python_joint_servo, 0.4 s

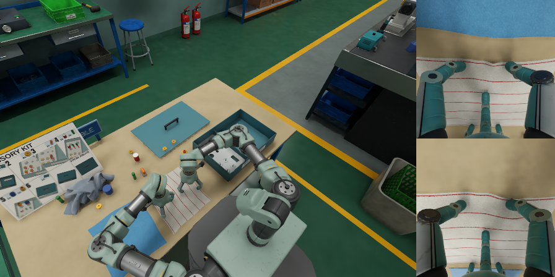R joints 81 26 -92 110 -133 105 80, 441 -79 16, 0 0 -100, -87 49 0, 80, tips 0 -47 146, 42 24 146, -41 24 146. L joints 72 28 -79 111 -146 121 69, 442 93 17, 0 0 -100, 86 50 0, 80, tips 0 48 146, 42 -24 147, -42 -24 146. Torso joints 300. Base. Camera 18 261 1062, 43 -47 -77, -69 -72 5
right.servo_j([1.422, 0.462, -1.604, 1.917, -2.316, 1.839, 1.397])
right.gripper.move(0.080)
right.move_thumb(0.000, -0.047, 0.146)
right.move_index(0.042, 0.024, 0.146)
right.move_middle(-0.041, 0.024, 0.146)
left.servo_j([1.260, 0.482, -1.385, 1.930, -2.544, 2.105, 1.213])
left.gripper.move(0.080)
left.move_thumb(0.000, 0.048, 0.146)
left.move_index(0.042, -0.024, 0.147)
left.move_middle(-0.042, -0.024, 0.146)
torso.move(0.300)
base.move(0.000, 0.000, 0.000)

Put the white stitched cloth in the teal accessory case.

right.servo_j([1.415, 0.461, -1.607, 1.912, -2.320, 1.833, 1.397])
right.gripper.move(0.078)
right.move_thumb(0.000, -0.048, 0.146)
right.move_index(0.041, 0.023, 0.147)
right.move_middle(-0.040, 0.023, 0.146)
left.servo_j([1.252, 0.483, -1.388, 1.926, -2.547, 2.098, 1.211])
left.gripper.move(0.079)
left.move_thumb(0.000, 0.047, 0.146)
left.move_index(0.041, -0.024, 0.147)
left.move_middle(-0.041, -0.023, 0.146)
